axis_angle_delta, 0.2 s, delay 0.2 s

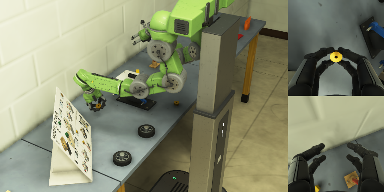R 614 -470 185, 71 -29 -64, -38 -93 0, 57, tips 18 -36 146, 18 36 147, -18 37 147, -18 -37 146. L 476 177 74, 0 -43 -90, -53 -76 36, 7, tips 18 11 146, 18 -12 145, -18 -11 145, -18 12 146. Base. Camera -684 1652 1293, 43 -73 -53, -86 -51 0

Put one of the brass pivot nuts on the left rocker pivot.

right position: 0.0 0.0 0.0; thumb: 0.0 0.0 0.0; middle: 0.0 0.0 0.0; ring: 0.0 0.0 0.0
left position: -3.5 -3.3 2.0; rotation: -0.66 0.46 0.59 32.8; gripper: 0.0; thumb: 0.0 -0.4 -0.2; index: 0.0 0.6 -0.2; middle: 0.0 0.6 -0.2; ring: 0.0 -0.6 -0.2
base: 0.0 0.0 0.0
